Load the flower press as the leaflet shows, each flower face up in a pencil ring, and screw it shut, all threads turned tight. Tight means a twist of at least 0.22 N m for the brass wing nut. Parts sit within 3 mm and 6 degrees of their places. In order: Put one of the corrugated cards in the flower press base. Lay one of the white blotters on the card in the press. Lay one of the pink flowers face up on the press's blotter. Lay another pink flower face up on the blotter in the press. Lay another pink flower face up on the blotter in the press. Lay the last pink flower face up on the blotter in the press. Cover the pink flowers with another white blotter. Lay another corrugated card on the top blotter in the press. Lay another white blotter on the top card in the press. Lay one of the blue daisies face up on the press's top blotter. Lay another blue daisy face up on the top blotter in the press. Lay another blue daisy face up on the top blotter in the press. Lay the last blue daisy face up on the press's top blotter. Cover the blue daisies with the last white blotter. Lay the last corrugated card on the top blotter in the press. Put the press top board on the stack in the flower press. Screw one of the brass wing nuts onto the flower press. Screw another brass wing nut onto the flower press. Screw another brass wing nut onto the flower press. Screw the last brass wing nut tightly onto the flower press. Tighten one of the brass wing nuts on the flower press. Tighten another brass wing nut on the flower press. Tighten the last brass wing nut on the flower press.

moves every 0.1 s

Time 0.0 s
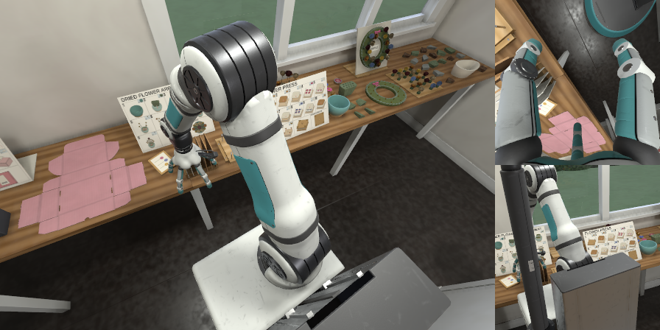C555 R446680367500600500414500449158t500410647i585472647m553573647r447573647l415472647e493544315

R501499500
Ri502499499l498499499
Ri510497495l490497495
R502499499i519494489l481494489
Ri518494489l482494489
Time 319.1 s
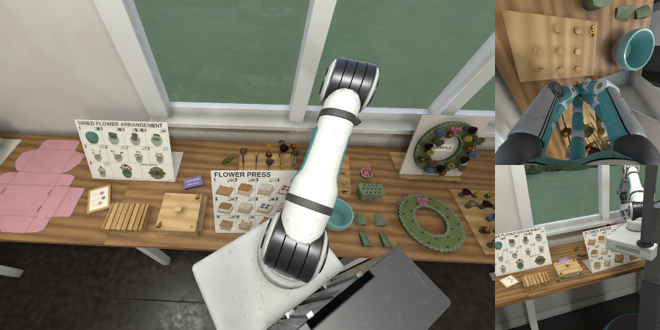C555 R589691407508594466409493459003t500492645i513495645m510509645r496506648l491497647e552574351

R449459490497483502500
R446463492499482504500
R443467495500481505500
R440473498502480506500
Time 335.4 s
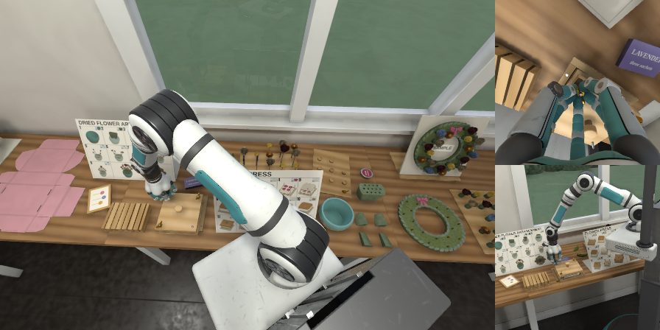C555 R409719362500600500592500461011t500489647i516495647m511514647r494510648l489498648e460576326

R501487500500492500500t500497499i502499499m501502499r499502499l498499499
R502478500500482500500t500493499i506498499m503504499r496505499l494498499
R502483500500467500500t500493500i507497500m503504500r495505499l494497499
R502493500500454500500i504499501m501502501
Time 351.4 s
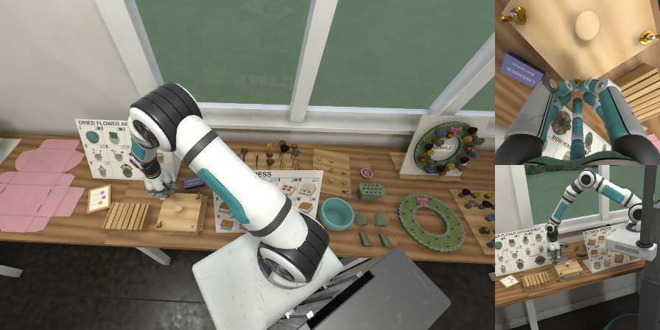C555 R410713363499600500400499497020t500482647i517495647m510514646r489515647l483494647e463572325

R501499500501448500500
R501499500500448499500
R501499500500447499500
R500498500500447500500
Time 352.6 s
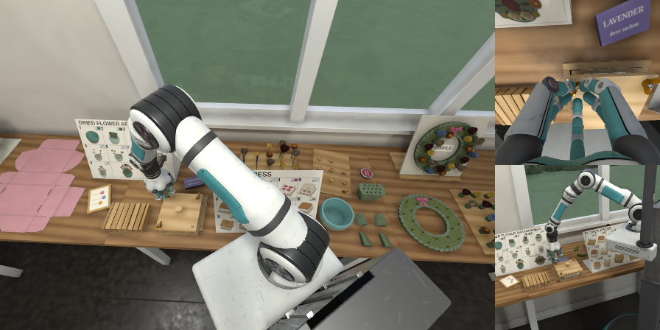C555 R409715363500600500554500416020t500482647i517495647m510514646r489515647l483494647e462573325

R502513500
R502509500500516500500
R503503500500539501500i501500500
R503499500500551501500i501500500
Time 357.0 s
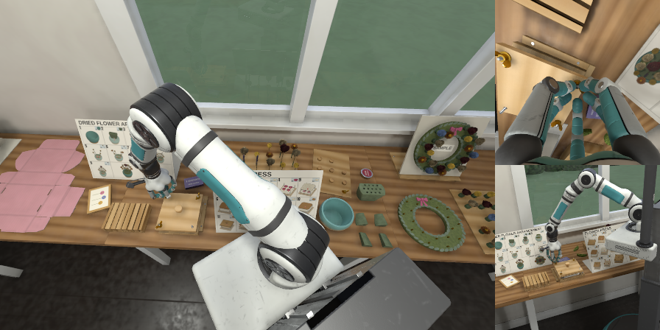C555 R409714363500600500546500589020t500482647i517495647m510514646r489515646l483494647e463572325

R502499499500449500500
R502498499500449500500
R502498500500448500500
R503499500500448500500
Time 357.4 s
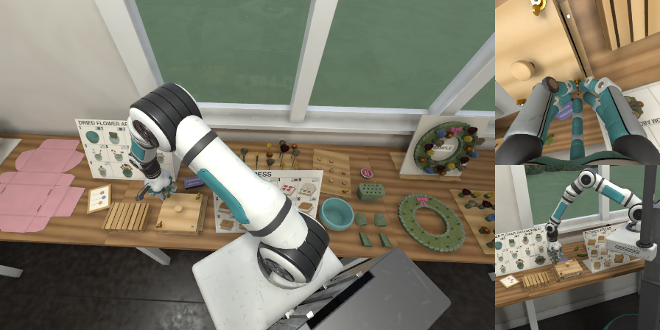C555 R410713363500600500471500596020t500482647i517494647m510514646r489515646l483494647e463572325

R503499499500449500500
R502499499500449500500
R502499499500449500500
R502499499500449500500
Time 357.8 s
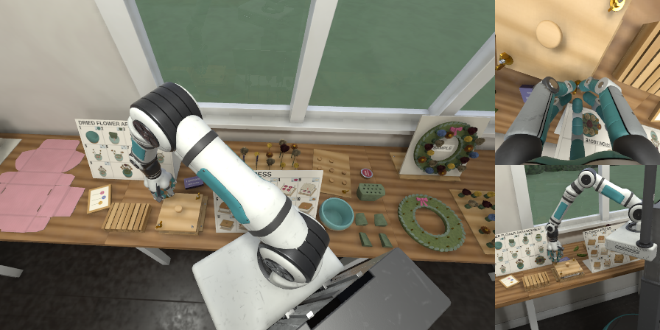C555 R410714362500600500413500549020t500482647i517494647m510514646r489515646l483494647e463572325

R502498500500449501500
R502498500500448501500
R502499499501448500500
R502499499501449500500
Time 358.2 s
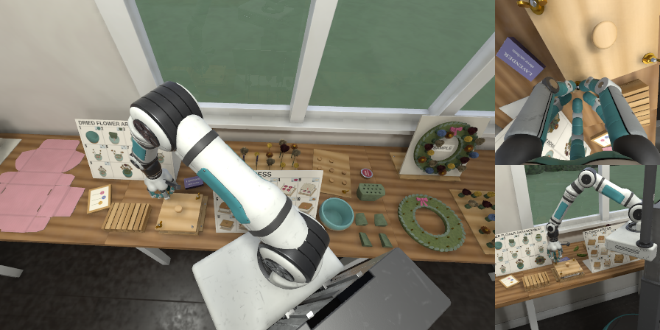C555 R411713362500600500403500474020t500482647i517494647m510514646r489515646l483494647e463571325

R502499499500449500500
R502499500500451500500
R501502500500462500500
R501506500500476500500
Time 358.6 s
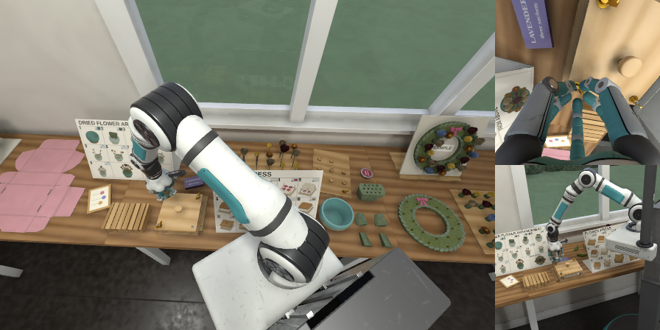C555 R411714362500600500437500422020t500482647i517494647m510514646r489515646l483494647e463572325

R501511499500489500500
R502513499500500501500
R501509499500521501500
R501502499500540500500
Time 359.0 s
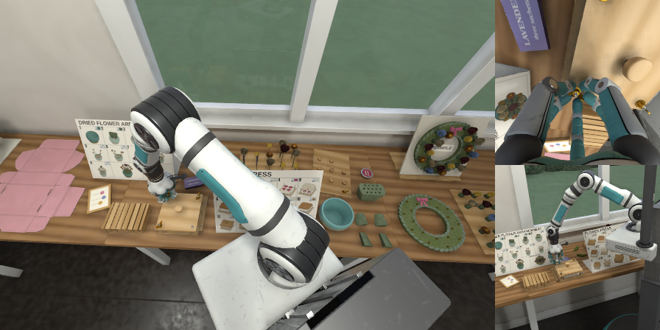C555 R411719362499600499426499433020t500482647i517494647m511514646r489515646l482495647e462575326

R500499498500549500500
R500499498500551500500
R500500499500551500500
R500500500500551500500m498501500l502499499
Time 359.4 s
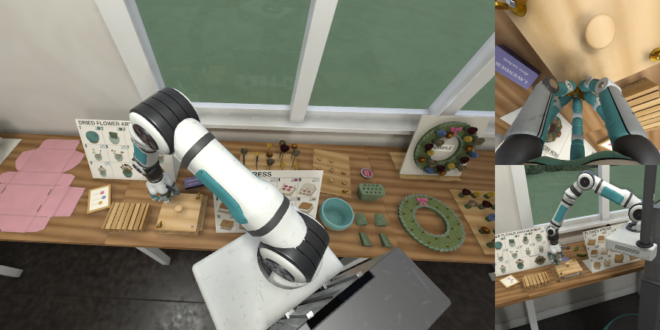C555 R410719361500600500400500492020t500482647i517494647m512514647r489515646l482495647e461575326

R500499500500551500500
R500499500500551500500m498502500
R500499500500551500500
R500499500499551500500m497501500l502499500
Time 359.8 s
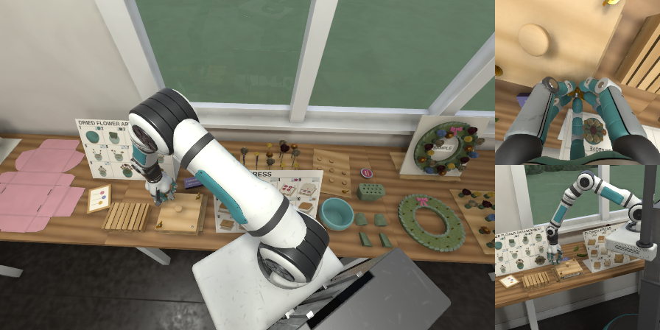C555 R409719362500600500429500570021t500482647i517494647m512515647r489515646l482495646e461575326

R500499501499551500500m497501500
R500499501500551500500m497501500
R501499501500551500500
R501500501500551500500m497501500
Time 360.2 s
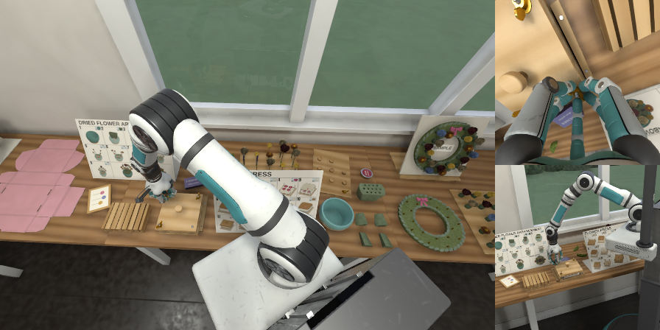C555 R409719362500600500498500600020t500482647i517494647m511515647r489515646l483494647e461576326

R501500502500551500500
R502499501500550500500
R502499501500550501500m497501500
R502499501500551500500m497501499l500500499
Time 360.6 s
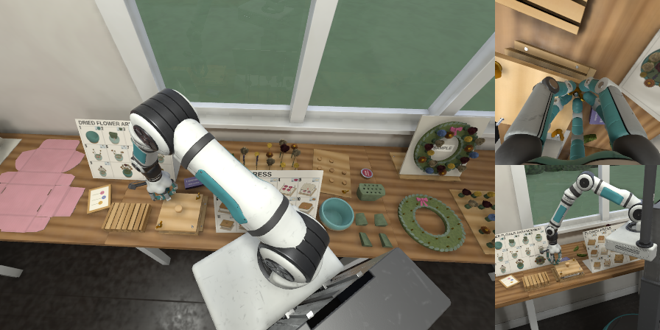C555 R409719363500600500559500580020t500482647i517494647m511515647r489515646l484494647e461576326

R503499501500551500500l499500500
R503499501500551500500m497501499
R503499500500551500500
R503499500500547500500
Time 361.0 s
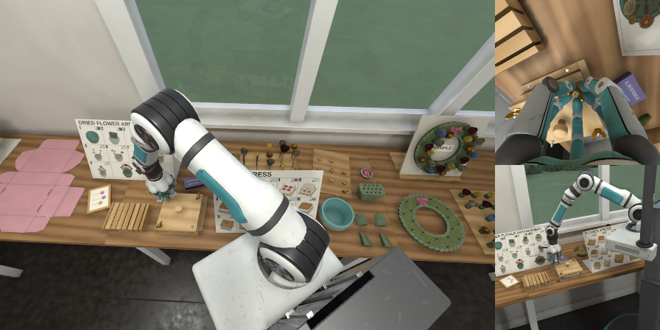C555 R410719363500600500600500508020t500482647i517494647m511514646r489515646l483494646e461576326

R502499500500530500500
Rm497502500
hold
hold
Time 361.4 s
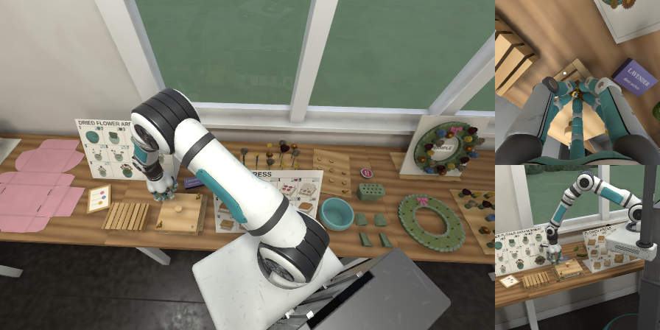C555 R410719363500600500600500490020t500482647i517494647m510514646r489515646l483494647e461576327

hold
R503486500t500499500m498502500
R508474503499498499500t500498500i501500500m499503500r499501500l499500500
R523471514495490495500
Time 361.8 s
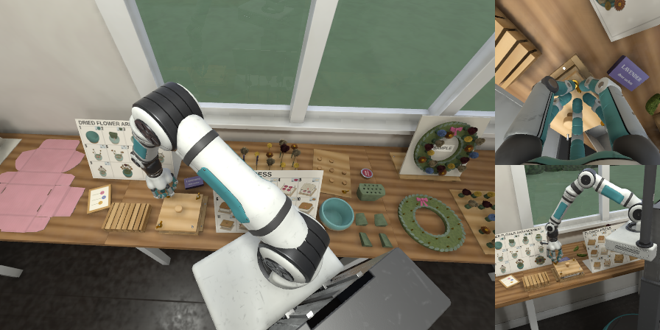C555 R412712365501600498600498494022t500481647i518494647m509516646r489515646l483494647e463572326

R538474526492483491500m502500500
R546474532490478491500m503499500l499500500
R550473530488475493500
R553473528488473496500
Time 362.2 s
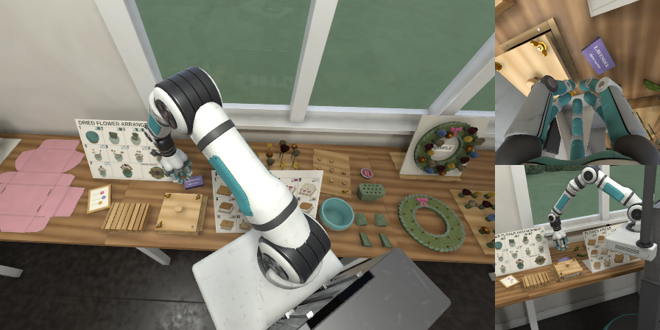C555 R432701377515598486595489528023t500480647i518494647m511516646r488516646l482494647e472569332

R554473527489471498500
R555473525490471501500
R555473524491471503500
R556474522492471505500
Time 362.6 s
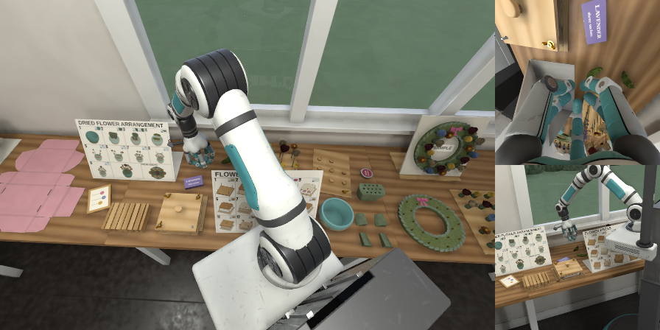C555 R455690387520596480574499567023t500480647i518494647m512516646r488516646l482494647e484563336

R557475520493472506500
R558476519494472507500
R559478517495472508500
R560479514496472508500
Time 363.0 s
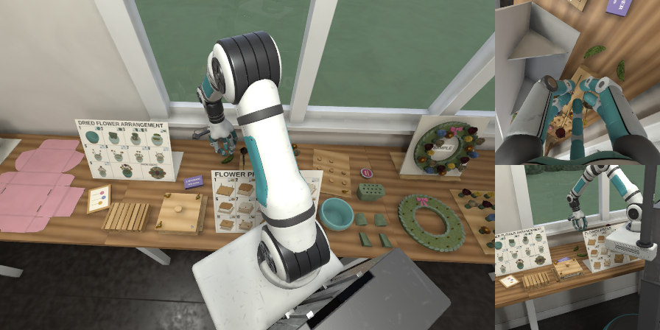C555 R480680395516596479540513591023t500480647i518494647m512516646r488516646l482494647e498555336

R561480511498473508500
R562481509499473508500
R563483506499473508500
R563486503500473507500
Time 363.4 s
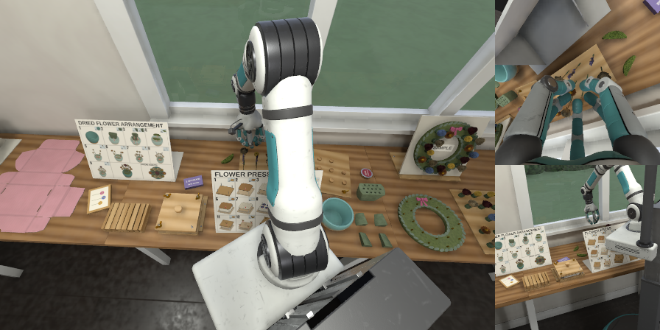C555 R507673399511598483499517599023t500480647i518494647m512516646r488516646l482494647e512548332

R563489501501473507500
R564491498502473506500
R564494496502472506500
R564499494502472505500
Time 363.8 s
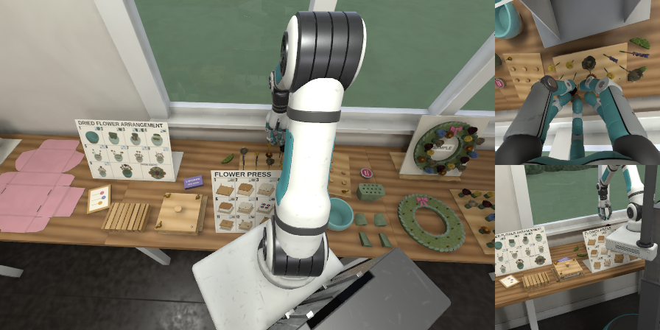C555 R534670398506599490458512590023t500480647i518494647m512516646r488516646l482494647e524544326

R564504492503472504500
R562509490503472504500
R561514488503473503500
R559521488503473503500
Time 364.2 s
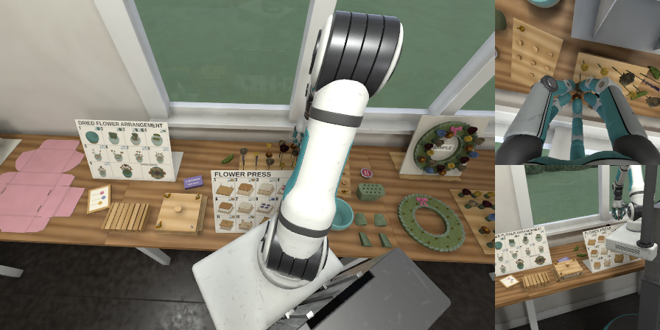C555 R561675394503600496425504566023t500480647i518494647m512516646r488516646l482494647e535544324

R557526488503473502500
R553533488502474501500
R549537487502475501500
R546542486502475501500
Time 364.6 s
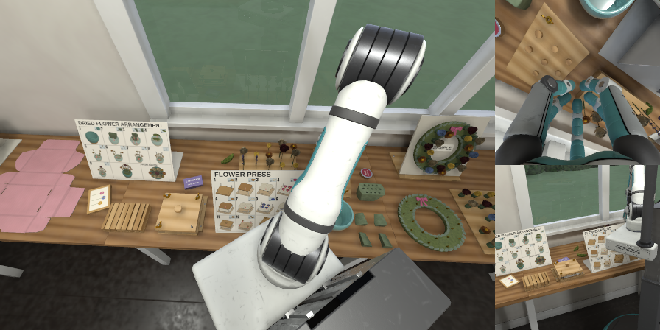C555 R581687390500600499407500538023t500480647i518494647m512516646r488516646l482494647e548550329

R543545484501475501500
R539547483501475500500
R536548483501475499500
R534548481501475499500
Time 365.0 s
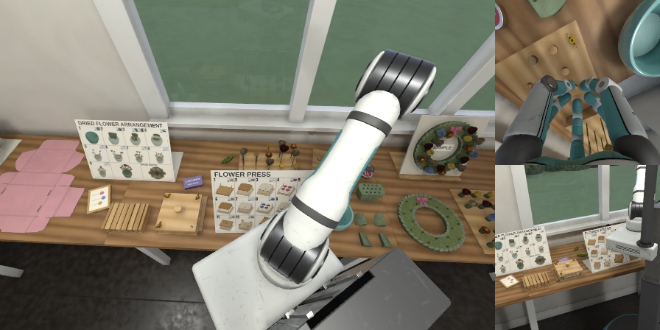C555 R600710382498600500400498496023t500480647i518494647m512516646r488516646l482494647e563562335

R532545481500476499500
R526537483500479499500
R519527486500483498500
R511514492501491498500
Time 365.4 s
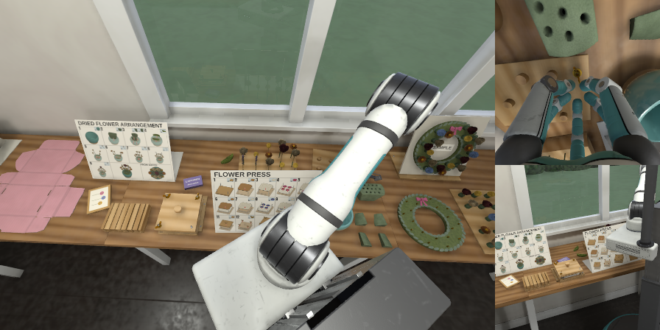C555 R610725375499600500405499468023t500480647i518494647m512516646r488516646l482494647e574574336

R503504497500497499500
hold
hold
hold
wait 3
